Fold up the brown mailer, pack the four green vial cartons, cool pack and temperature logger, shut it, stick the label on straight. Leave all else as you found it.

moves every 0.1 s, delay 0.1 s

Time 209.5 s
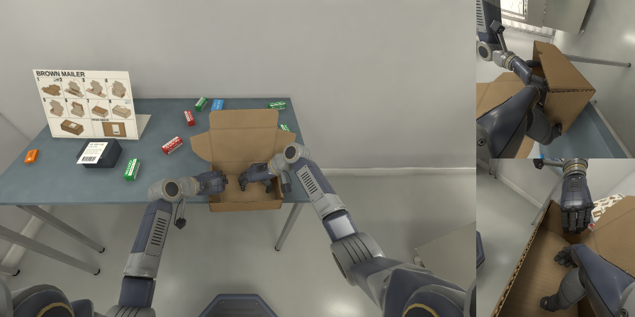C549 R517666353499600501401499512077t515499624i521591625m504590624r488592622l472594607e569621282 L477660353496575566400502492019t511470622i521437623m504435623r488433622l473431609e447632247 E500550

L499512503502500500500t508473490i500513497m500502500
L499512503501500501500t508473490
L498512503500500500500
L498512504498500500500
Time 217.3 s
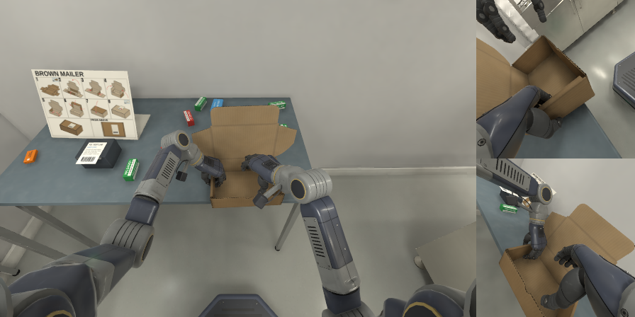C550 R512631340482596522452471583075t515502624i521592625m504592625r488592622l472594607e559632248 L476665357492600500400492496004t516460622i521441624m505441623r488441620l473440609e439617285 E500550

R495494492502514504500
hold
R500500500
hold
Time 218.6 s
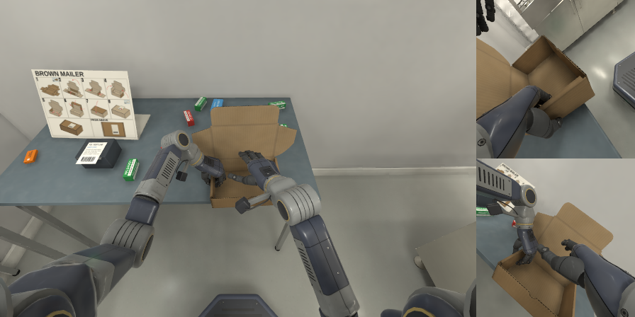C550 R510629337481594529472467590038t571590582i526640600m504647608r484638604l463614595e557632241 L476665357492600500400492496004t516460623i521441624m504441623r488441621l473440609e439617285 E500550

Rt492510493i499500501m500502499l497509491
Rt496495505i494478518m499483511r500493506l499502497
Rt494480512i491445530m499429516r502455521l502480513
Rt483467512i492420522m501402482r505412504l510438513
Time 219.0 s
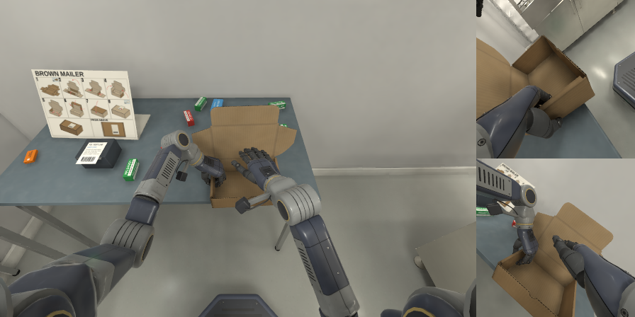C550 R510629337481594529472467590010t557594583i520618618m503621622r483628611l461616592e557632241 L476665357492600500400492496004t516460623i521441624m504441623r488441621l473440609e439617285 E500550

Rt472458502i497434507m503423454r506413464l516422483
Rt471462496i501463498r505448450l512445460
Rt480475493i501489498l509481463
Rt491490497i500496499m500499494l503499483
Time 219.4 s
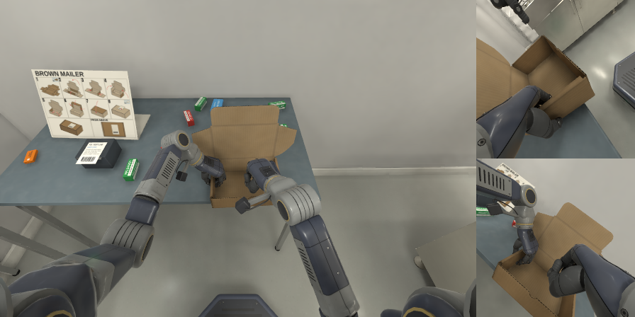C550 R510629337481594529472467590000t528551585i517554626m506544578r490541574l476539570e557632241 L476665357492600500400492496004t516460623i521441624m504441623r488441621l473440609e439617285 E500550

Rt498498498i500498499r500500494l501500494
R488502501t498498498i500495499m500500499r500500496
R467506504t498498498i500496499
R453509506
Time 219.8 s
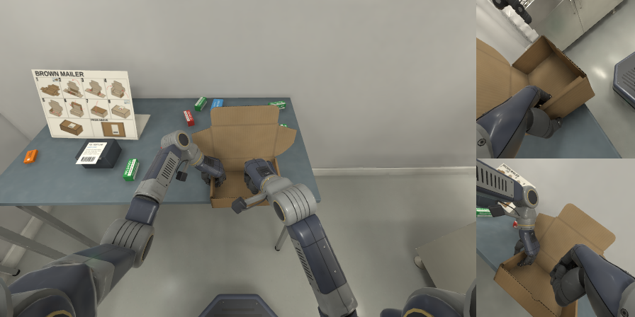C550 R506629337481594529472467590000t522545581i517550625m506544574r490540566l478539560e558632242 L476665357492600500400492496004t516460623i521441624m504441623r488441621l473440609e439617285 E500550

R449511507i500499500
R452516507
R458525507e498495527
R470524506
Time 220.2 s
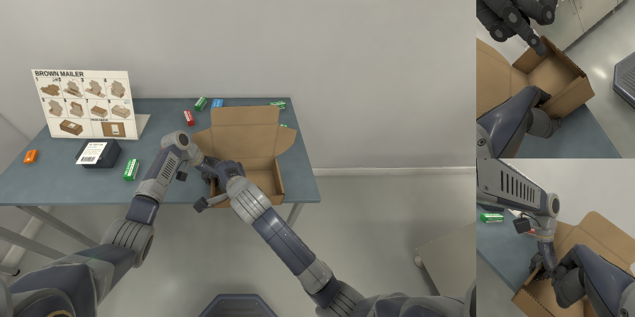C550 R485636340481594529472467590000t521544580i517548625m506544574r490540566l478539560e558631257 L476665357492600500400492496004t516460623i521441624m504441623r488441621l473440609e439617285 E500550

R487512503
hold
R501500499
R501500499500499500500
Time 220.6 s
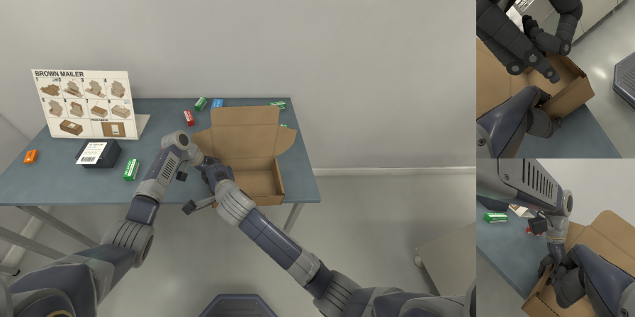C550 R479641341481594529472467590000t521544580i517548625m506544574r490540566l478539560e557630261 L476665357492600500400492496004t516460623i521441624m504441623r488441621l473440609e439617285 E500550

Li500509497m500506497r501502499
R500500500
R499504501
R498512503
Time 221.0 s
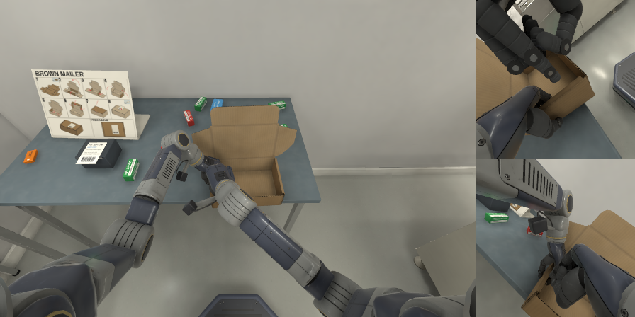C550 R479641341481594529472467590000t521544580i517548625m506544574r490540566l478539560e557630261 L476665357492600500400492496004t516460623i522441624m504441623r489441620l473440609e439617285 E500550

R499516503
R500513502
R500510500
R500509500
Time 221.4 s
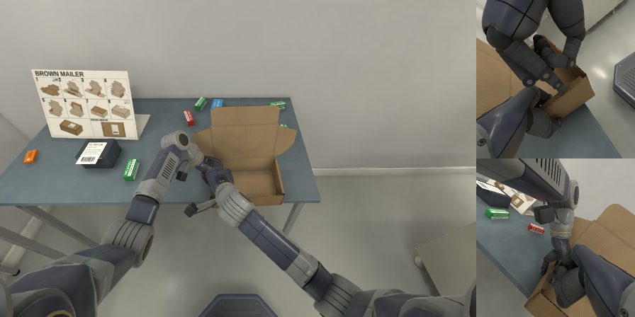C550 R479647342481594529472467590000t521544580i517548625m506544574r490540566l478539560e557630260 L476665357492600500400492496004t516460623i522441624m504441623r489441620l473440609e439617285 E500550

R500510499
R500513499
R500515500
R500517500
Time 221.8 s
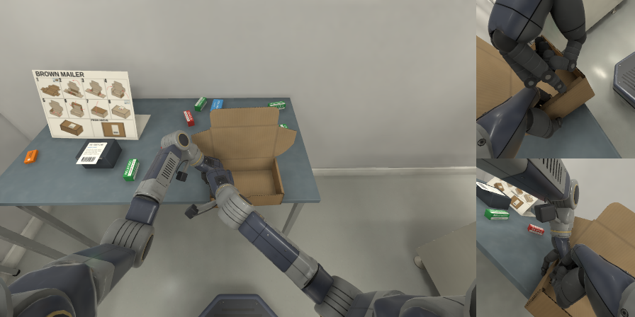C549 R478647343480593531472464589000t521544580i517547624m506544574r490540566l478539560e557630259 L475665357492600500400492495004t515460623i522441624m504441623r489441620l473440609e439617286 E500550

R501517499
R501517499
Ri500502501
Lm500507497r500501500
hold
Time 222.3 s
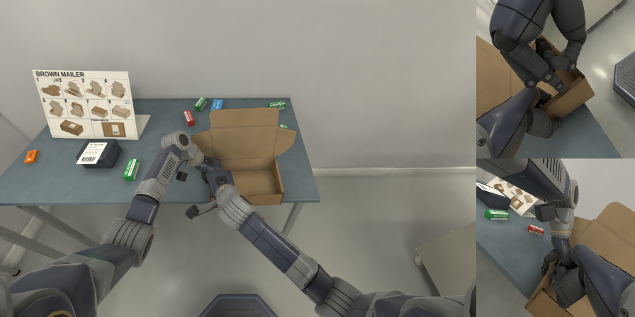C549 R478647343479593531472464589000t521544580i517547624m506544574r490540566l478539560e557630259 L475665358491600500400491495004t515460623i522441625m504441623r489441620l473440609e439617286 E500550

hold
L499503500t500492497i499505498m500504498r500501500
Ri499502501 L499502500t501500500i500501500m501500500r500500499
L499500500t500502500i500499500m500499500r500499500l500498500
R500516499i499503501 L499499500t500503500i501497500m500498500r500497500l500497500
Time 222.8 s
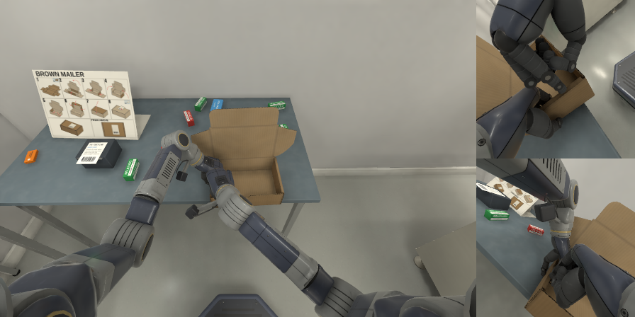C549 R478647343479593531472464589000t521544580i517547624m506544574r490540566l478539560e557630259 L475665357491600500400491496007t515461623i521440625m504440623r488440620l473440609e439617286 E500550

R501510498i499504501 Lt500503500i500496500m500497500r500496500l500495500e496499501
R501502496 Lt500508500i500494500m500493500r500494500l500491500
R501490496 Lt500509501m500493501r500494501
R504477495i499503501 Lt500508501r499496501
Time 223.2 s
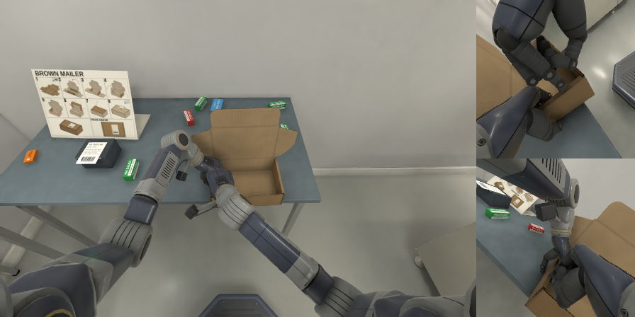C550 R479647341481594529472466590000t521544580i517548625m506544574r490540566l478539560e558630258 L475665357491600500400491496018t515467623i522434625m504434623r488435621l473432609e439616285 E500550

R519468492500495498500i500502501 L501498498t500505501m500499501r499498501
R535469491499490497500i500501500 Lm500500501r499499500
R545477495498487497500i500498499 Li499499501r500499500
R550486499498487496500 Lt500501500
